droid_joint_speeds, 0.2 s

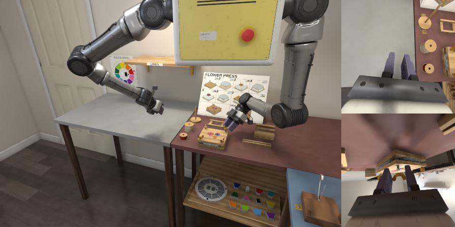R joints -2 7 -21 86 47 -94 -105, 292 -62 66, -38 56 -74, -82 -57 0, 33. L joints -5 68 -59 116 -31 -32 -92, 297 328 141, 67 -23 -71, -33 -94 0, 20. Torso joints 662. Base. Camera -744 14 633, 88 21 -43, 21 -98 -5

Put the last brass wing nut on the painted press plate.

[0.00, 0.00, 0.00, -0.02, 0.00, 0.01, -0.01, 0.74, 0.00, 0.00, 0.00, 0.00, 0.00, 0.00, 0.00, 0.79, 0.000, 0.000, 0.000, 0.00]
